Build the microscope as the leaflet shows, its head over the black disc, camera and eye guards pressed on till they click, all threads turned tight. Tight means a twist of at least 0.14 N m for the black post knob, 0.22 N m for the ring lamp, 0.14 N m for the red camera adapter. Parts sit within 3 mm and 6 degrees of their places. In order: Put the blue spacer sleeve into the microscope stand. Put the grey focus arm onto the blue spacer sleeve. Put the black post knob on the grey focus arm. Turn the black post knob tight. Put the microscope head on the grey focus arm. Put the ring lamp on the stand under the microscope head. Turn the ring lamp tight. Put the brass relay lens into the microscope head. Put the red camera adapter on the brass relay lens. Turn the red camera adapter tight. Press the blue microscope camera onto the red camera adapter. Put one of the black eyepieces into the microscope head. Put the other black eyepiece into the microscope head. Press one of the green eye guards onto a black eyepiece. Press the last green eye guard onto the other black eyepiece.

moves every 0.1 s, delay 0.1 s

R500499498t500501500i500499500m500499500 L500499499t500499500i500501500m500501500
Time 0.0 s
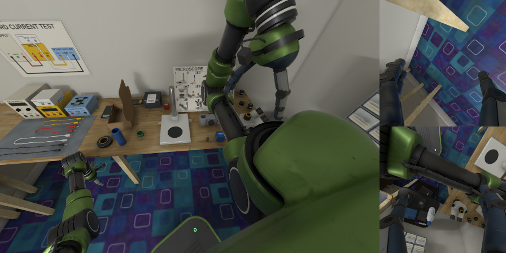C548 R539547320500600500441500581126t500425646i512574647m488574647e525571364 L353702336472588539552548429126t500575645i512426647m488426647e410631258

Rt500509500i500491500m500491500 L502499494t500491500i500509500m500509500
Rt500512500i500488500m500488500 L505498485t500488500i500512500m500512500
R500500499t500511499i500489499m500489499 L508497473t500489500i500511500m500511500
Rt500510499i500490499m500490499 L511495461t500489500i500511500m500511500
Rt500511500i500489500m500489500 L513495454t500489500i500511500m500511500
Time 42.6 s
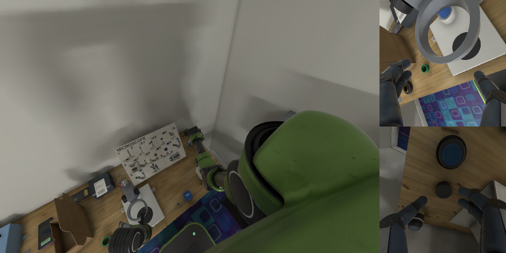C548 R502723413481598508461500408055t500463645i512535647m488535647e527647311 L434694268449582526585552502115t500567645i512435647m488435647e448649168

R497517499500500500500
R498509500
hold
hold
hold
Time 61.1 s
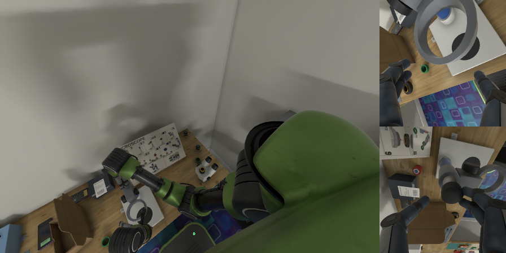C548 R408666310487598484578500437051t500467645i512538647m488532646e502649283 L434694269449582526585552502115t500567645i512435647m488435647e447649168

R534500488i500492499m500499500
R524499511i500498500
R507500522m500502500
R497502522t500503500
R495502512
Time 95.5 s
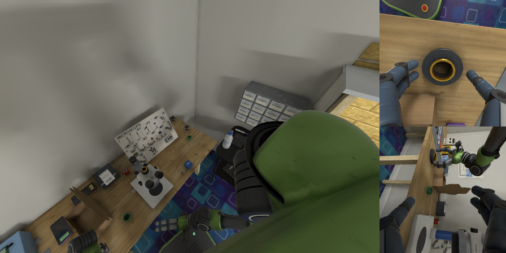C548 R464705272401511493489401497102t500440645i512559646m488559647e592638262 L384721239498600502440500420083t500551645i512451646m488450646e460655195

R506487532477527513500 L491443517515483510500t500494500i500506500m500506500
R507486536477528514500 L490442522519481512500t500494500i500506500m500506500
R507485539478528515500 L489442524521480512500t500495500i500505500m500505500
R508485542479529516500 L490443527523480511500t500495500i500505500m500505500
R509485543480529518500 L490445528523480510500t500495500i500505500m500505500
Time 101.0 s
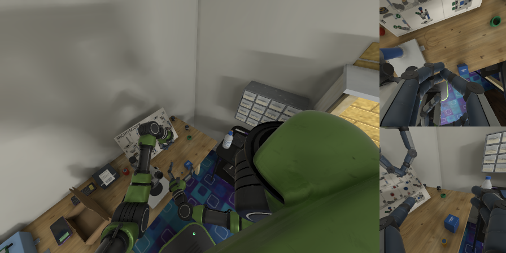C548 R488680339515504599599500485102t500440645i512559646m488559647e575648262 L470669365496600509587499548000t500503645i512494646m488495646e451634267

L556522484492475493500
L546520485495476497500
L534516487498480499500
L522511490500485500500
L513508493500490501500
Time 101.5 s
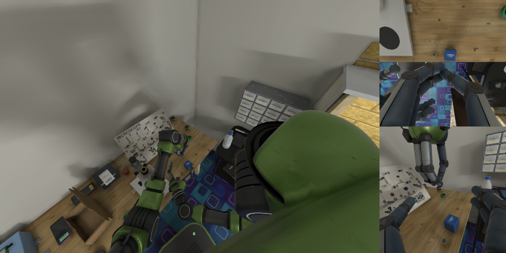C548 R487680339515504599599500485102t500440645i512559646m488559647e575648262 L489678359501600500566499575000t500503645i512494646m488495646e459637262

L506503496
L502500498
hold
L500499498501500500500
hold
hold
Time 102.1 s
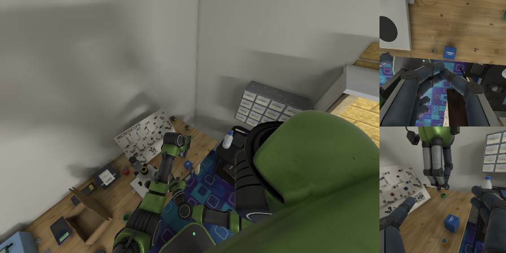C548 R487680339515504599599500485102t500440645i512559646m488559647e575648262 L491679358500600501563499578000t500503645i512494646m488495646e460638261

hold
hold
hold
R500499498 L499500498
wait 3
L497494500499502498500m500501500
L493488502499505496500t500513503i500488502m500488502
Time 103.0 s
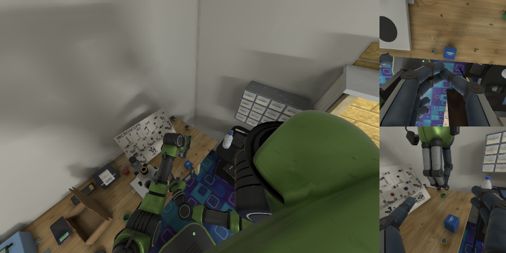C548 R488680339515504599599500485102t500440645i512559646m488559647e575648262 L491679358500600501563499578000t500503645i512494646m488495646e460638261

L484477506499510493500t500538504i500469504m500469504
R499500498 L475467509501515492500t500550501i500453501m500455501
L465459509505520493500t500540499i500463500m500464500
L457457507510523495500t500524497i500474497m500473497
L450460503517524500500i500487497
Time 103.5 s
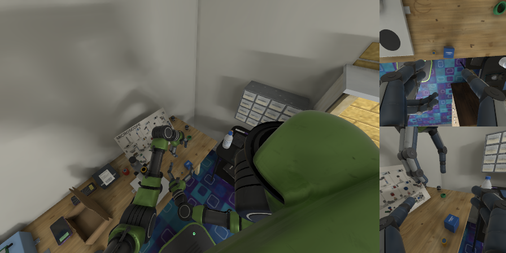C548 R487680339515504599599500485102t500440645i512559646m488559647e575648262 L481667361510600502577491563085t500553647i512450649m488452649e452635266

L445466499522524506500
L443474494525523513500t500502499m500497499
L443479489526521518500
L444484484526518523500
R500499499 L445488480525516526500
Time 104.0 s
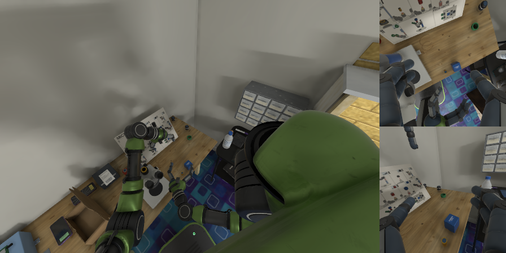C548 R488680339515504599599500485102t500440645i512559646m488559647e575648262 L456653361501594535596489527102t500560645i512441647m488441647e444641257

L447490475523515529500
L449492471520514532500
L452493467517513534500
L456494464514513535500
L459495459510514536500
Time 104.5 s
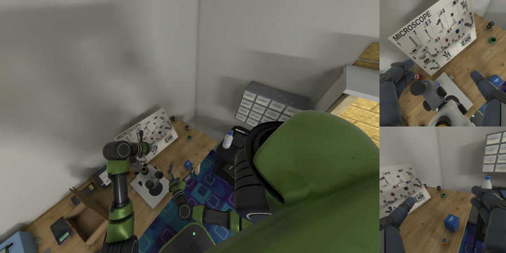C548 R488680339515504599599500485102t500440645i512559646m488559647e575648262 L432649350473570566595530507102t500560645i512441647m488441647e442651238

L462497456507515537500
L465500453503516537500
L468503451499517537500
L471506448494517536500
L473510446490518534500
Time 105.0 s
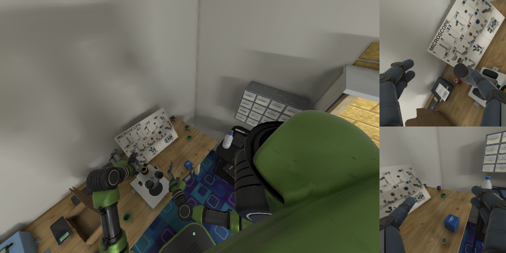C548 R488680339515504599599500485102t500440645i512559646m488559647e575648262 L416648330460545580564576489102t500560645i512441647m488441647e445656215

L475514444486518532500
L477518442482518529500
L480522442480517525500
L481524442478517521500
L483526443477516517500
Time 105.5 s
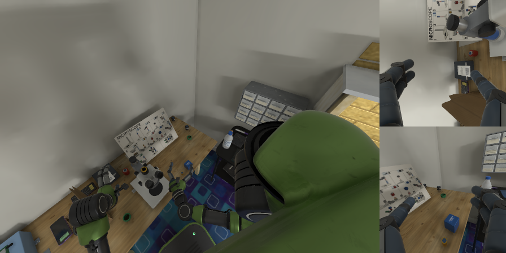C548 R488680339515504599599500485102t500440645i512559646m488559647e575648263 L405655305463546581517589457102t500560645i512441647m488441647e452656197

L484527443476515514500
L485529444476513511500
L485530445476513508500
L486532446476512505500
L486534447476512503500
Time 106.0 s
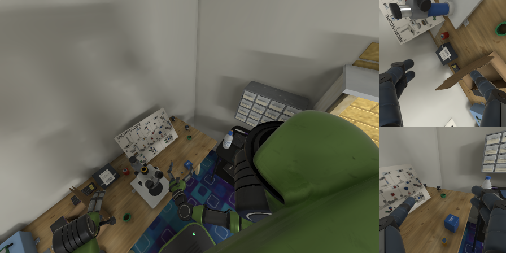C548 R488680339515504599599500485102t500440645i512559646m488559647e575648263 L398668280471567568488568428102t500560645i512441647m488441647e460654188

L486536449476512501500
L486538451477512500500
L486542454477513499500
L485545456476514498500
L485549460476515497500
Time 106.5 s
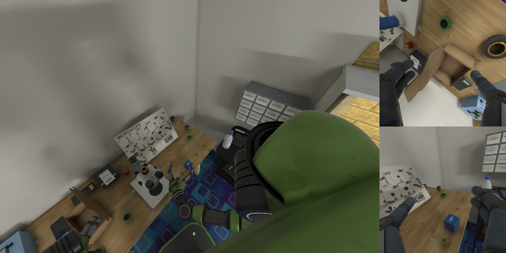C548 R488680339515504599599500485102t500440645i512559646m488559647e575648263 L392686257482587545471539413102t500560645i512441647m488441647e466653189

L484551464475517496500
L485553469475519495500
L486551473475520495500
L490541480480517496500
L493528487486513498500
